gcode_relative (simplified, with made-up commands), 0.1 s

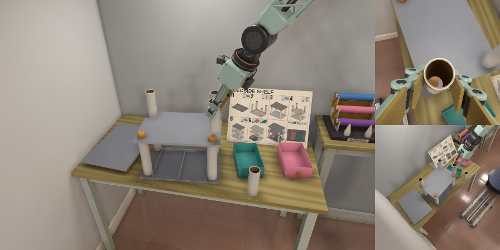R 879 -398 372, 42 -21 -88, -40 -92 2, 43. Base. Camera 755 493 876, 22 -82 -54, -97 -23 -5

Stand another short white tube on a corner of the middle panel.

G91 G1 X1.4 Y-0.1 Z-6.2 A0.3 B-0.1 C-0.1 S42.0
